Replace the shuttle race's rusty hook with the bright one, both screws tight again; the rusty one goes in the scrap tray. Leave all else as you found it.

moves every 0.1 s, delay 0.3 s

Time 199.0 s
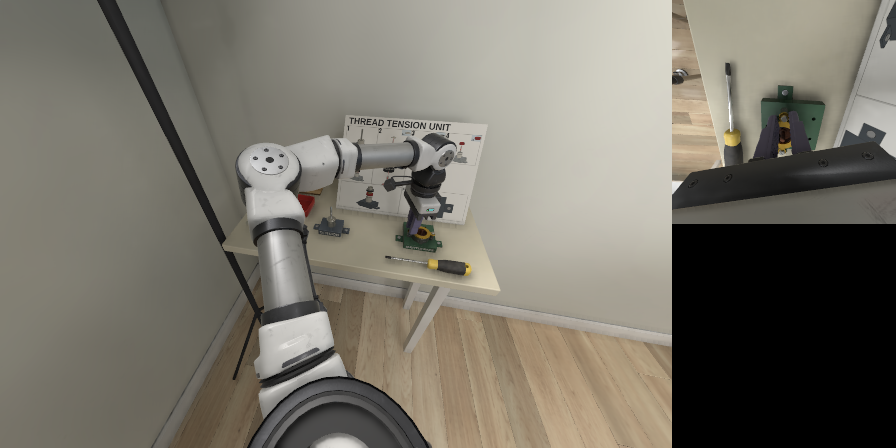C542 R556613368500600500492500600016e476547327 E501542

R500500500500555500500
R500500500500556500500
R500500500501556500500
R500500500501556500500e498514504
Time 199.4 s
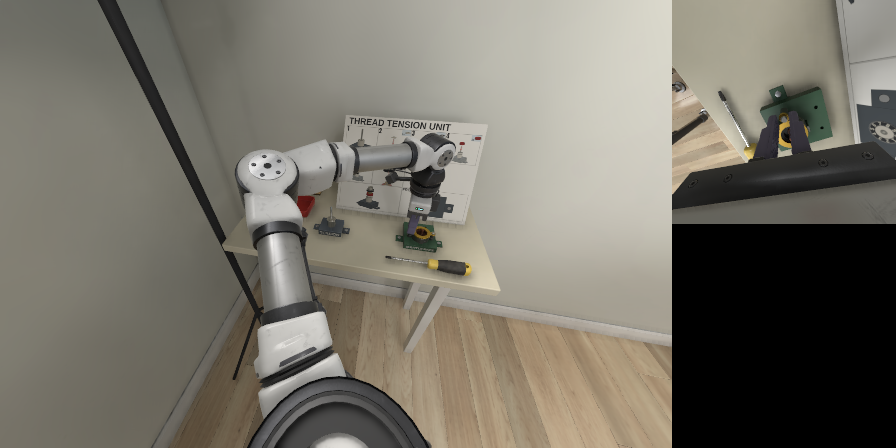C542 R556613368500600500543500590016e475550328 E501542

R500500500500556500500
R500501500500556500500
R500501500500556500500
R500500500500556500500
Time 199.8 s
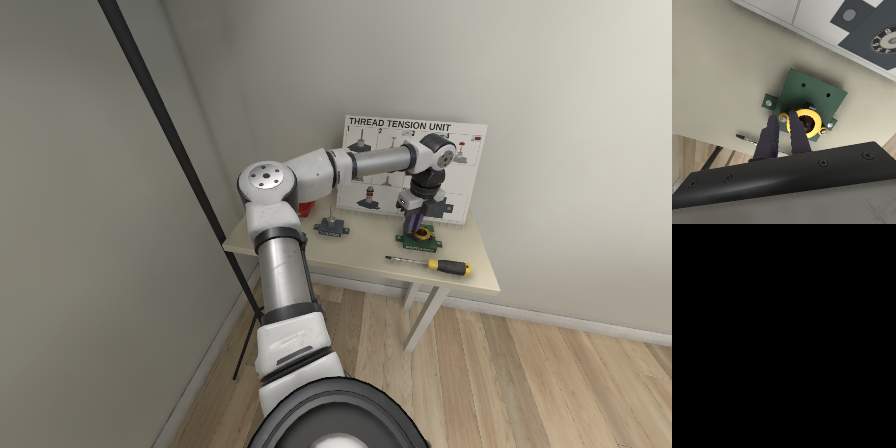C542 R556610365500600500596500529016e474553326 E501542

R500500500500556500500
R500500500500556500500
R500500500500556500500
R500500500500556500500
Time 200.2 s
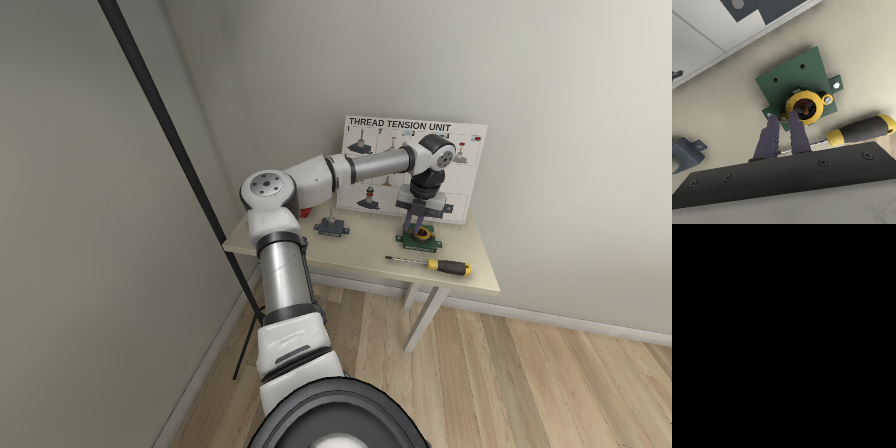C542 R556611365500600500586500449016e474558327 E501542

R500500500500556500500
R500500500500556500500
R500500500500556500500e501510502
R500500500500556500500
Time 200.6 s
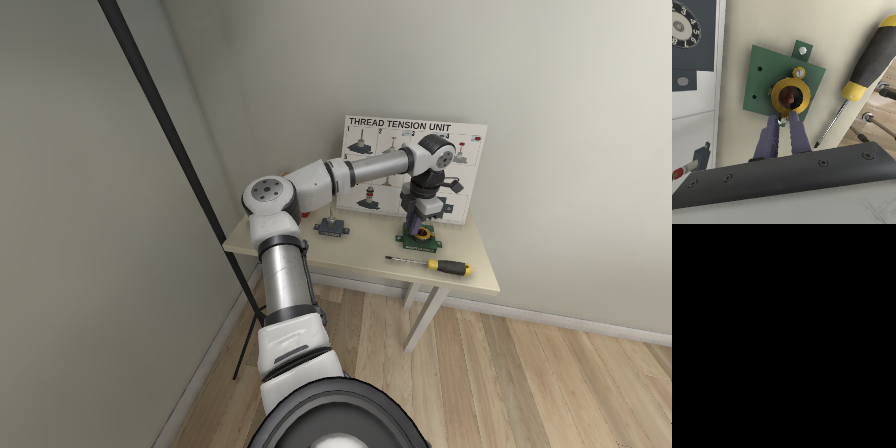C542 R556611365500600500521500402016e474561328 E501542

R500500500500556500500
R500500500500556500500
R500500500500556500500
R500500500500556500500
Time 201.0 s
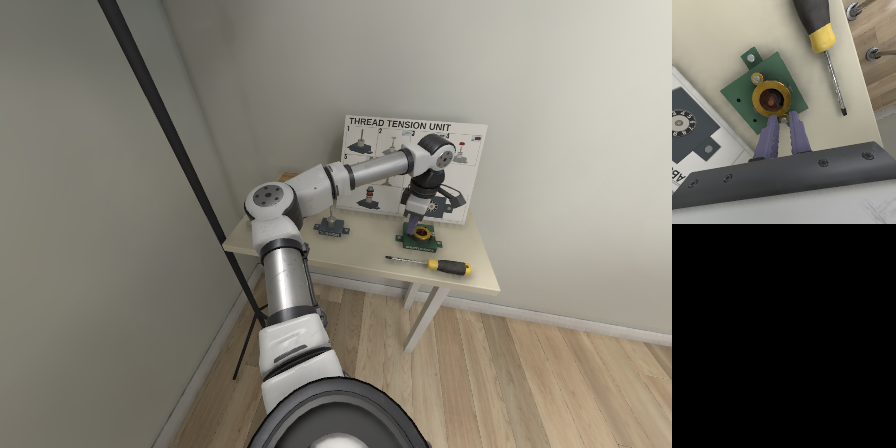C542 R556610365500600500442500418016e474564329 E501542

R500500500500556500500
R500500500500556500500
R500500500500556500500
R500500500500544500500
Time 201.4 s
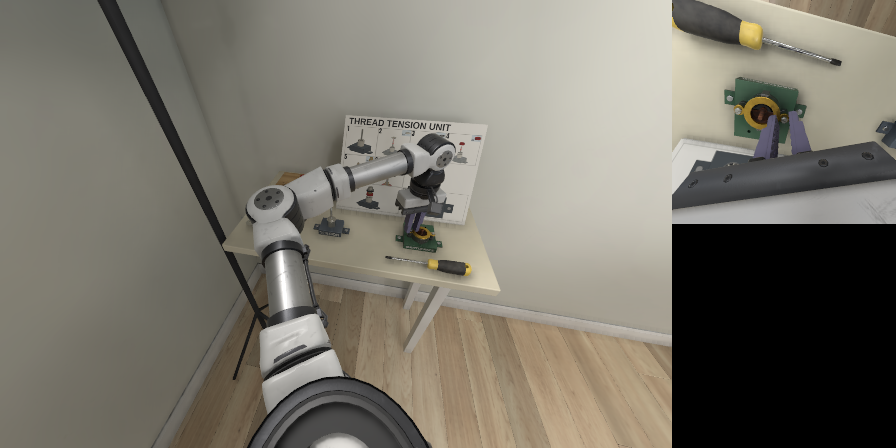C542 R556610365500600500401500487016e474566329 E501542

R500500500500522500500
hold
hold
R500500500500500500484
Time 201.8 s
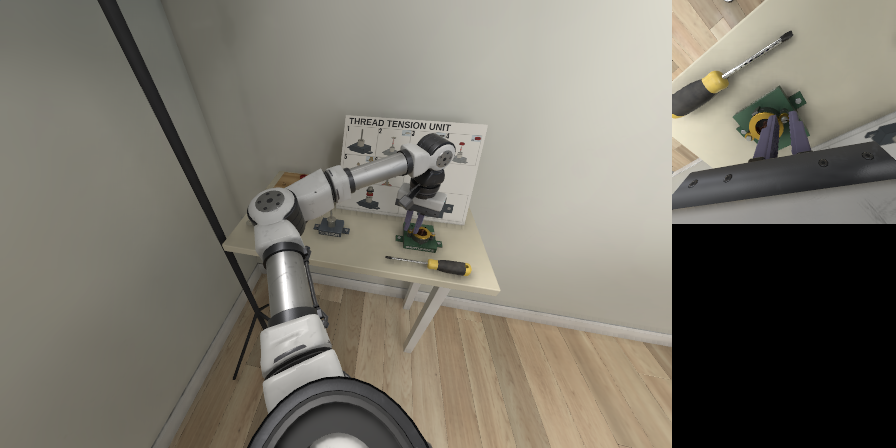C542 R556610365500600500416500554016e474568329 E501542

hold
hold
hold
hold
hold
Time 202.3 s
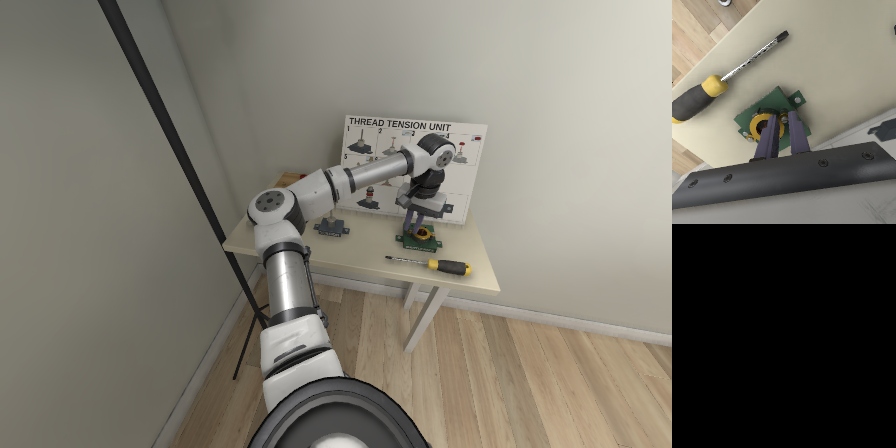C542 R556610365500600500417500555009e474568329 E501542

R500500500500487500500
R500500500500465500500e500500500
R500500500500450500500
R500500500500445500500
R500500500500444500500
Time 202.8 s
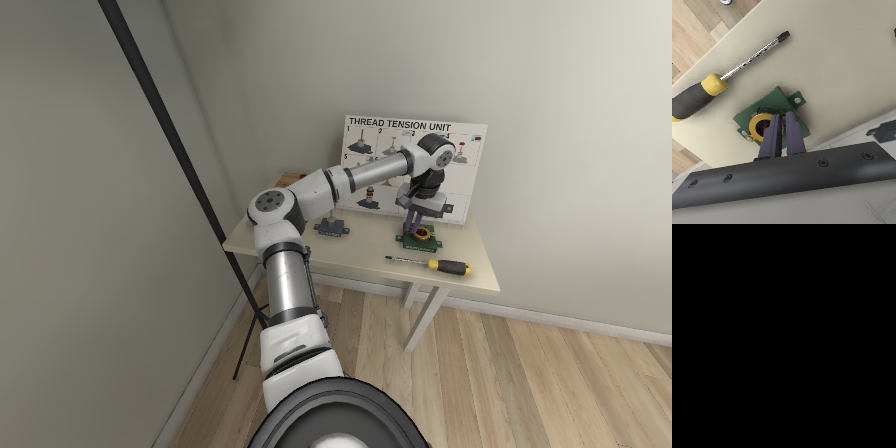C542 R556610365500600500413500549008e474568329 E501542

R500500500500444500500
R500500500500444500500
R500500500500444500500
R500500500500444500500e501497500
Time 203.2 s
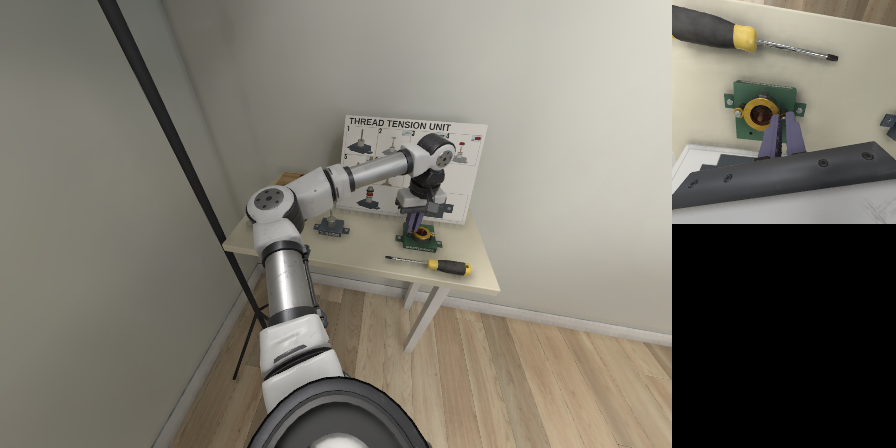C542 R556613368500600500403500475008e473569332 E501542

R500500500500444500500
R500500500499444500500
R500500500500444500500
R500500500500444500500
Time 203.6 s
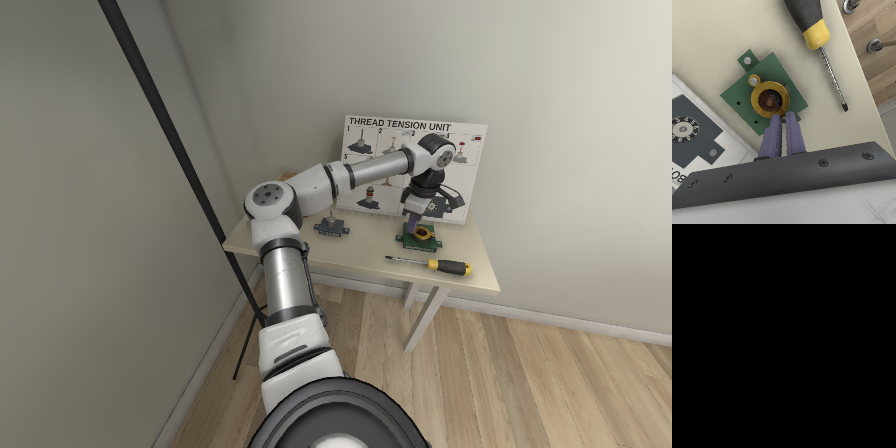C542 R556613368500600500453500412008e473566332 E501542

R500500500500444500500
R500500500500444500500
R500500499500444500500
R500500499500444500500
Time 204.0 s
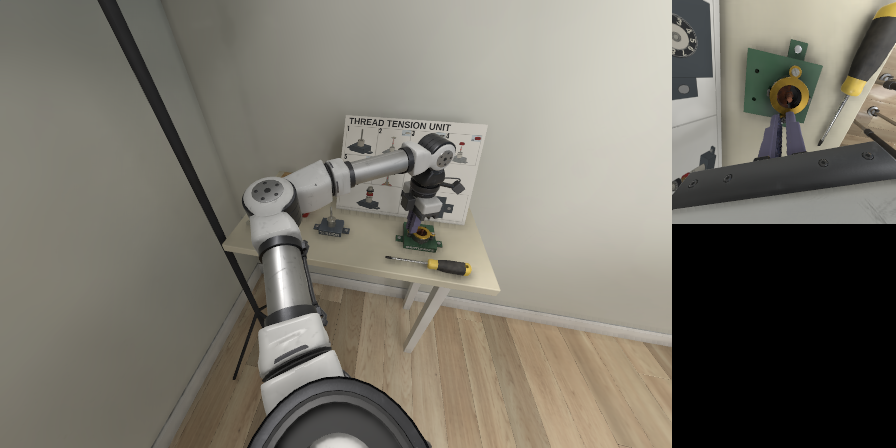C542 R556613368500600500533500406008e473564331 E501542

R500500499500444500500
R500500499499444500500
R500500499499444500500e502493499
R500500499500444500500
